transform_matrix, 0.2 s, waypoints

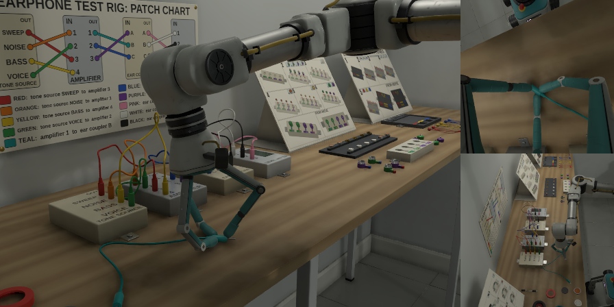R 514 2 -18, -17 -15 -97, 72 65 -22, 14, tips 0 -18 165, 10 5 166, -10 5 167. Base. Camera 66 516 318, 62 -75 -25, -77 -64 0
matrix: -0.672 0.722 -0.166 0.514 0.741 0.654 -0.152 0.002 -0.001 -0.225 -0.974 -0.018; gripper: 0.014; thumb: 0.000 -0.018 0.165; index: 0.010 0.005 0.166; middle: -0.010 0.005 0.167
base: 0.000 0.000 0.000

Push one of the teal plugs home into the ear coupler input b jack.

matrix: -0.669 0.725 -0.164 0.515 0.743 0.652 -0.148 0.002 0.000 -0.221 -0.975 0.004; gripper: 0.000; thumb: 0.000 -0.016 0.165; index: 0.006 0.003 0.164; middle: -0.006 0.004 0.165
